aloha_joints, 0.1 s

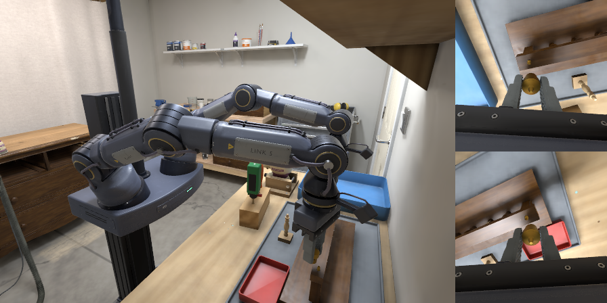R joints -4 68 15 33 -34 84 -147, 680 -149 161, 0 0 -100, -32 -95 0, 25. L joints -10 66 -16 35 -5 80 165, 677 174 160, 0 0 -100, -32 -95 0, 25. Torso joints 582. Base. Camera 722 -597 542, -46 82 -33, 88 48 -1
[-0.177, 1.159, -0.284, 0.619, -0.094, 1.394, 2.887, 0.23, -0.062, 1.193, 0.256, 0.569, -0.586, 1.467, -2.568, 0.23, 0.582, 0.000, 0.000, 0.000]

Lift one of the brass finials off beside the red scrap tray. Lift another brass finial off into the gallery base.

[-0.198, 1.088, -0.308, 0.858, -0.082, 1.227, 2.986, 0.15, -0.020, 1.077, 0.262, 0.855, -0.594, 1.321, -2.542, 0.15, 0.581, 0.000, 0.000, 0.000]
